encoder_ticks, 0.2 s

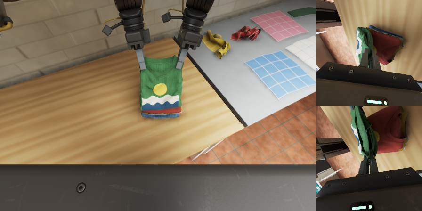R joints 112 9 -124 81 -55 53 -102, 516 -75 221, -40 23 -89, 91 2 -41, 5. L joints 110 5 -118 76 -67 51 74, 513 56 222, -40 -16 -90, 91 1 -41, 8. Torso joints 742. Base. Head 0 60. Camera 117 0 620, 50 0 -87, 0 -100 0
3323,2154,640,2964,1419,2652,891,5,3296,2102,704,2907,1282,2628,2895,8,742,0,0,2048,2048,2734

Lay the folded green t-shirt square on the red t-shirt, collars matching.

3304,2133,615,2918,1428,2664,866,5,3279,2081,675,2857,1289,2640,2865,6,742,0,0,2048,2046,2733
